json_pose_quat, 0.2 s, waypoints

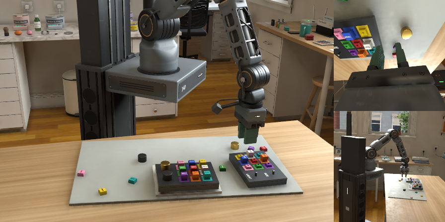R 448 -193 868, 0 -1 -100, -64 77 -1, 30. Base. Camera 664 -1269 1392, -38 84 -38, 91 41 1
{"arm": {"position": [0.448, -0.193, 0.868], "rotation": [0.001, 0.340, -0.941, 0.003], "gripper": 0.030}, "base": [0.000, 0.000, 0.000]}

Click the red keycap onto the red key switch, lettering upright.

{"arm": {"position": [0.444, -0.175, 0.851], "rotation": [0.001, 0.348, -0.938, -0.001]}}
